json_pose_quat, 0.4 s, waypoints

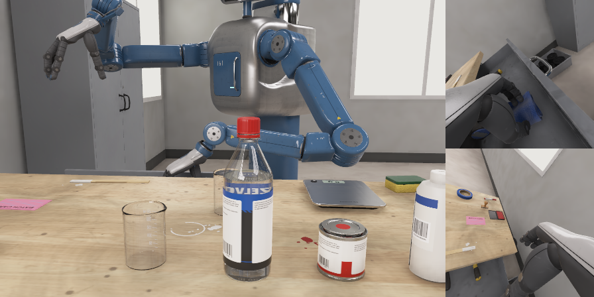R 777 -63 1225, 0 0 -100, 100 0 0, 136, tips 21 -15 175, 30 148 177, 6 149 178, -18 150 173, -40 147 146. L 508 152 782, 1 0 -100, -71 71 0, 54, tips 22 -35 176, 33 -111 177, 9 -110 177, -14 -57 93, -30 -56 83. Camera 1197 1218 1199, -62 -76 -18, -77 63 0
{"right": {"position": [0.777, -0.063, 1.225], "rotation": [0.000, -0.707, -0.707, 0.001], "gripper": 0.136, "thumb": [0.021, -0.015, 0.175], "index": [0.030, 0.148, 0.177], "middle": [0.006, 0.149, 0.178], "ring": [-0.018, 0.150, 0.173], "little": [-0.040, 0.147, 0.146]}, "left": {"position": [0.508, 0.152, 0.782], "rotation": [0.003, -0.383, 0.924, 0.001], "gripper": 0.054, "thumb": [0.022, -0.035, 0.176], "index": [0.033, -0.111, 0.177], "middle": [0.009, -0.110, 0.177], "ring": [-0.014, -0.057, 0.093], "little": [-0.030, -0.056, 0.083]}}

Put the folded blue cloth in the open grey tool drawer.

{"right": {"rotation": [0.000, -0.707, -0.707, 0.000]}, "left": {"rotation": [0.002, -0.381, 0.924, 0.000], "gripper": 0.000, "thumb": [0.024, -0.065, 0.169], "index": [0.032, -0.091, 0.175], "middle": [0.009, -0.090, 0.173], "ring": [-0.014, -0.058, 0.085], "little": [-0.029, -0.057, 0.078]}}
